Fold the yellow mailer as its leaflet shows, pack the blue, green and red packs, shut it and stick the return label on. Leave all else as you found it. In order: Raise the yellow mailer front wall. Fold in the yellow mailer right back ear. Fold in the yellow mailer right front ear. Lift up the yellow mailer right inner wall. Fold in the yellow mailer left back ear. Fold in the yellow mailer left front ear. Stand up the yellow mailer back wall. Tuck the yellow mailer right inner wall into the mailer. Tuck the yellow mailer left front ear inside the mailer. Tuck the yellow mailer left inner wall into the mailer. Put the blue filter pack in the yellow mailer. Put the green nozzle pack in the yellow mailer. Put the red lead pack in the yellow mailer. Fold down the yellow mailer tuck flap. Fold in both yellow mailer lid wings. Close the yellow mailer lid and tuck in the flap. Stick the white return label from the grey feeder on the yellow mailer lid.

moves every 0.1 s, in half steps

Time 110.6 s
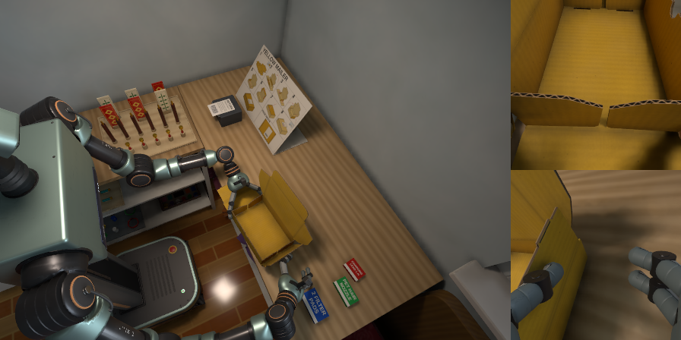C560 R546745298536557574571535439057t500462646i512536647m488537647e449716233 L505763357546555430416501446126t500590636i512424644m488427646e403722372

R486492555494528510500
R482498555494532510500
R480500553494534510500
R489500532495524507500
R495500513t500497500
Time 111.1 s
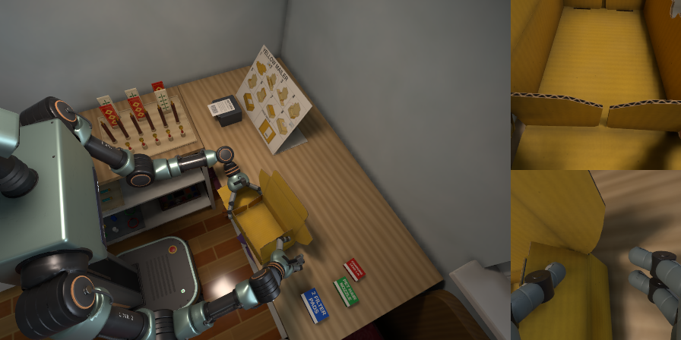C560 R543744311548564560549536421055t500464645i512536647m488537647e442723247 L505763357546555430416501446126t500590636i512424644m488427646e403722372

hold
Rt500496500
R498504504502498501500t500494500i500502500m500501500
R498516516513498510500t500493500
R494530530524498516500t500495500i500500501m500499499
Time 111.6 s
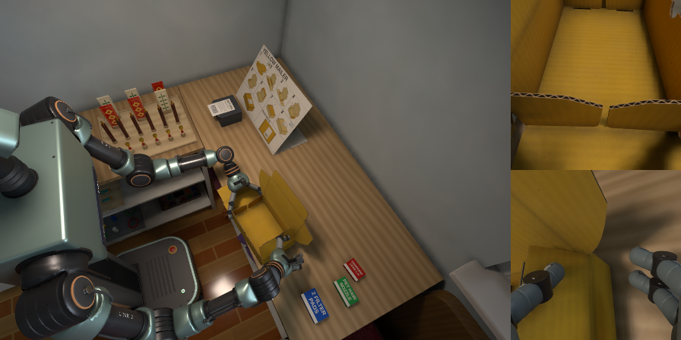C560 R542746312546563562548541422057t500463645i512537647m488538647e443723247 L505763357546555430416501446126t500590636i512423644m488427646e403722372

R492534536521498513500i500499500m500499500
R489528532510498506500t500501501i500497500m500497500
R487522525500500500500t500505500i500496499m500496499
R490518520490500494500t500511499i500492499m500492499
R492516514483500489500t500518497i500487498m500487498
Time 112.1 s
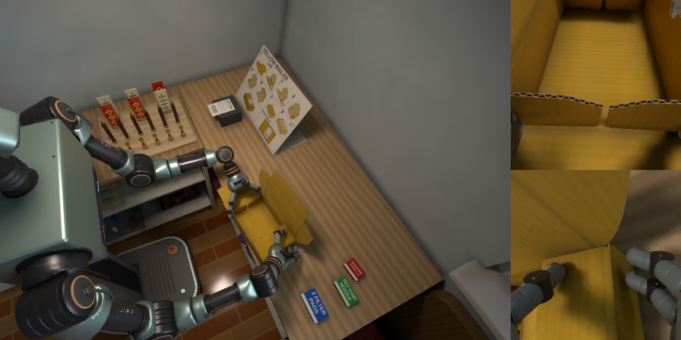C560 R540752319543560568546550427054t500464645i512535646m488534646e441724253 L505763357546555430416501446126t500590636i512424644m488427646e403722372

R494518510476500486500t500519496i500486498m500486498
R495524507467500480500t500518495i500488497m500486497
R495526507463500478500t500511497i500494499m500489498
R494522504475500487500t500503499i500501500m500495499
Rt500497501i500504501m500499501
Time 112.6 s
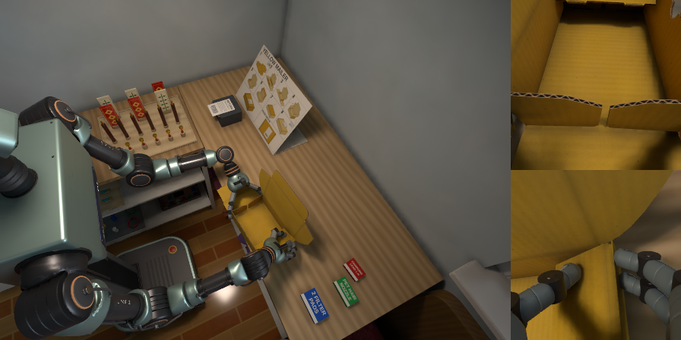C560 R540755321554567551552520417029t500478642i512523645m488526645e435726262 L505763357546555430416501446126t500591636i512423644m488427646e403721373

Rt500494502i500505501m500502501
Rt500492502i500505501m500503501
R497508501497500501500t500495502
R497514501487500495500t500498501
R498520499476498490500
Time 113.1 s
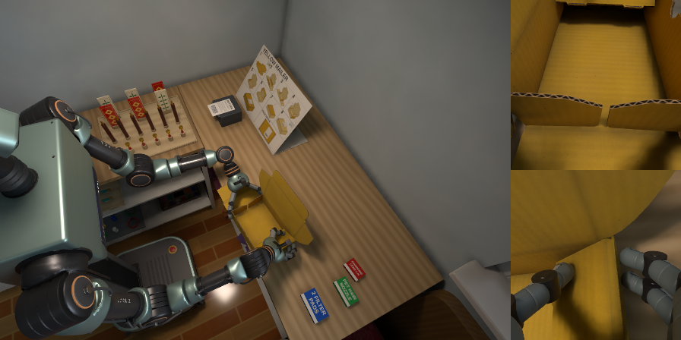C560 R539757321555569548552517416041t500472644i512529646m488530646e434727264 L505763357546555430416501446126t500591636i512423644m488427646e403722372

R499524497468498489500t500499500m500499500
R501526498466500488500
R503526499460500488500
R503520497465500490500t500504500i500497500m500496500
R503510497481500494500t500504500
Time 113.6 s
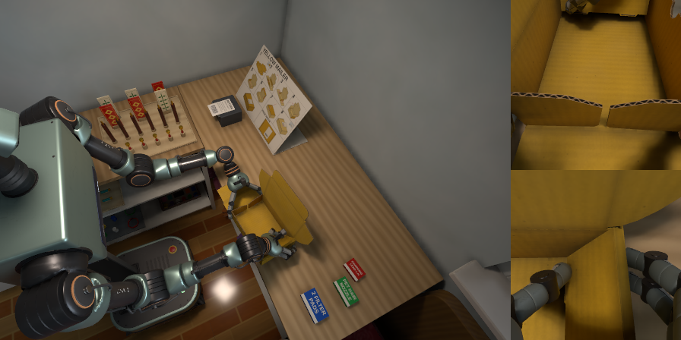C560 R540763321562574526553485417041t500471644i512529646m488529646e431726275 L505763357546555430416501446126t500591636i512423644m488427646e403722372

hold
R502502496t500503500i500497500m500497500
R500498500500500500500t500503500i500497500m500497500 L500498500500500500500
Rt500504500
Ri500498500m500498500 Lt500483509
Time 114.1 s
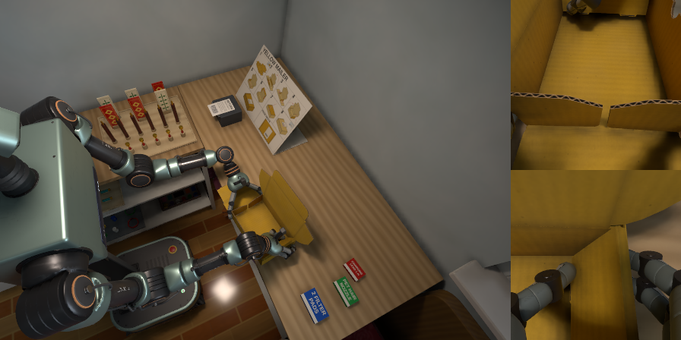C560 R540763321562574525553483417033t500474644i512525646m488524646e430726275 L505763357546555430416502446126t500591635i512423644m488427646e403722372

R499498497t500505500i500496500m500497500 L498500499
Rt500505499i500495499m500496499
R499500497t500507499i500494499m500496499
R499502497494500498500t500508498i500493499m500495499
R499504497492500499500t500509497i500492498m500495499
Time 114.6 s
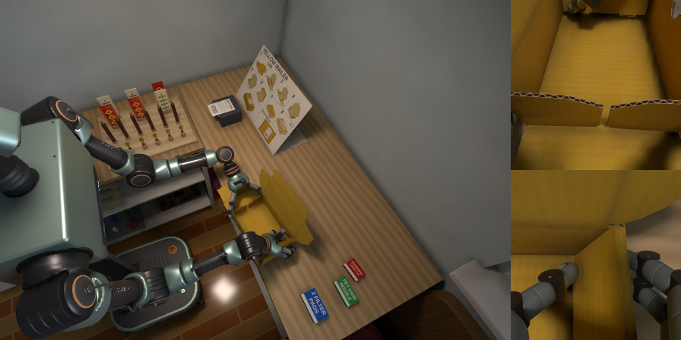C560 R540763320562574524553483417029t500477645i512523646m488521645e430726276 L505763357546555430416502446126t500591635i512424644m488427646e403722372

R499502497t500508498
R499500497496500498500t500509497i500491498m500494499
R500500494493500495500i500491498m500494499
R503500493490500494500t500509497i500490498m500493499
Rt500510497i500490498m500494499
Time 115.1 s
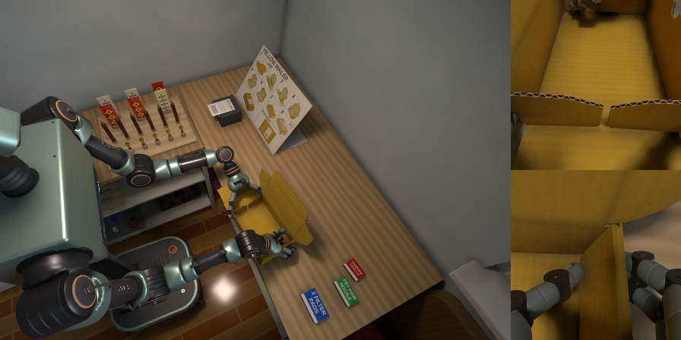C560 R541764319565574519552475419016t500483643i512517645m488515645e430726277 L505763357546555430416502446126t500592635i512424644m488428646e403722372

R499498497t500510497m500495499
Rt500510497i500491497m500494498
R499498497506500502500i500490497m500494498
R501498498522500514500t500510496i500488496m500491497
R502496496538500524500i500488496m500491497
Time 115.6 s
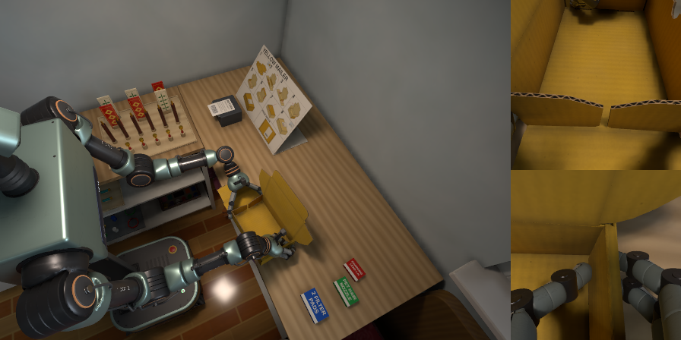C560 R541764318564574521552478418006t500489642i512514645m488511644e431726274 L505763357546555430416502446126t500592635i512424644m488428646e403722372

R502496494544500529500t500509497m500491497
R502496494546498530500i500490497m500491497
R500496496546498530500t500511496i500492498m500490497
R500496496539500525500t500515493i500492497m500487495
R498496499524500514500t500516491m500486494
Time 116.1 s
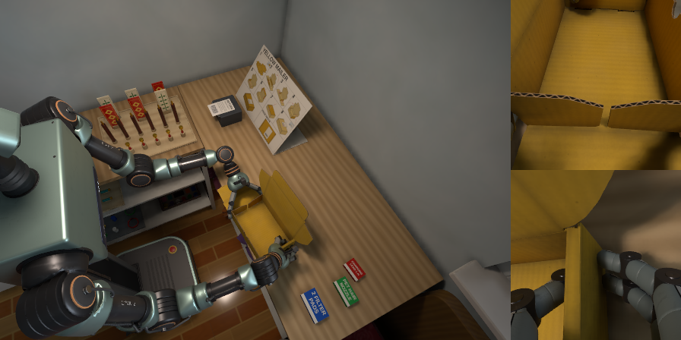C560 R542764318543573553552528419005t500488644i512508644m488511644e442724259 L505763357546555430416502446126t500592635i512424644m488428646e403722372

Rt500519490i500492497m500483493
R498494504502500501500t500520490
Rt500521489i500492497m500482492
Rm500481492
hold
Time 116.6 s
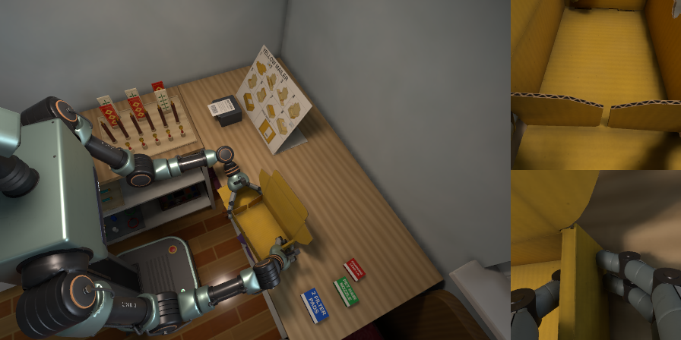C560 R542764318541573555552531420004t500488644i512507644m488512644e443724258 L505763357546555430416502446126t500592635i512424644m488428646e403722372

R497496503496502494500t500518491i500494498m500485495 Lt500489507i500507503m500516505
R493496506475502472500t500514493i500497499m500488496 L499498497t500497502i500502501m500504502
R492496508456504454500t500511495i500499500m500490497 Lt500501499i500499500m500499500
R492494508461504453500t500507497i500499500m500493498 L497496497t500502498i500498500m500498500
R495492502493502471500t500505498i500498500 Lt500503497i500497500m500497499
